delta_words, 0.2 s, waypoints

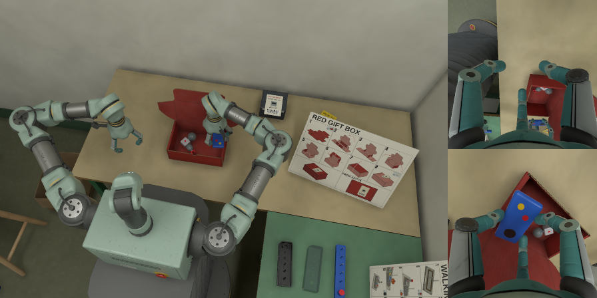R -30 1261 747, 0 100 0, -100 0 1, 53, tips 0 -42 147, 25 16 145, -26 17 145. L -373 1189 680, 0 100 0, -47 0 88, 65, tips 0 40 147, 35 -20 147, -35 -20 146. Base. Camera 2163, 0 88 48, 100 0 0

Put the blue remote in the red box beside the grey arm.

R left 46 down 23 away 16 cw 8 close 16t500517496i501490498m499490498 L right 0 close 1t500500500i500500500m501500500 B500500500
